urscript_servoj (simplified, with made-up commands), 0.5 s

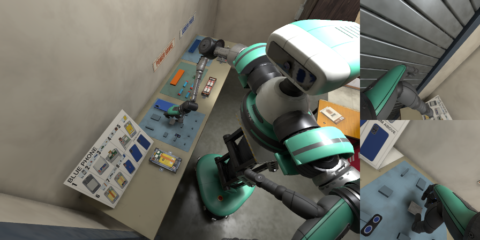R joints 62 66 -108 116 11 -69 117, 388 -297 35, 7 -2 -100, 83 -55 7, 24, tips 16 20 106, 16 74 107, 6 44 74, -10 41 66, -21 39 60. L joints 82 111 -22 132 96 -68 109, 333 320 686, 73 -55 -40, -61 -79 -3, 96, tips 15 12 123, 21 -106 124, 4 -106 125, -13 -107 122, -28 -104 102. Torso joints 427. Base. Camera 431 342 1000, -8 -55 -83, -98 17 -2
right: servoj([1.0756, 1.1483, -1.8906, 2.0280, 0.1914, -1.2049, 2.0437])
right: rq_move(191)
right: set_thumb([0.016, 0.020, 0.106])
right: set_index([0.016, 0.074, 0.107])
right: set_middle([0.006, 0.044, 0.074])
right: set_ring([-0.010, 0.041, 0.066])
right: set_little([-0.021, 0.039, 0.060])
left: servoj([1.4258, 1.9313, -0.3905, 2.3000, 1.6735, -1.1922, 1.9089])
left: rq_move(0)
left: set_thumb([0.015, 0.012, 0.123])
left: set_index([0.021, -0.106, 0.124])
left: set_middle([0.004, -0.106, 0.125])
left: set_ring([-0.013, -0.107, 0.122])
left: set_little([-0.028, -0.104, 0.102])
set_torso([0.427])
set_base([0.000, 0.000, 0.0000])

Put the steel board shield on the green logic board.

right: servoj([1.0720, 1.1387, -1.8859, 1.9992, 0.2267, -1.1909, 2.0303])
right: rq_move(190)
right: set_thumb([0.016, 0.019, 0.106])
right: set_middle([0.006, 0.044, 0.075])
set_base([0.000, 0.000, 0.0002])
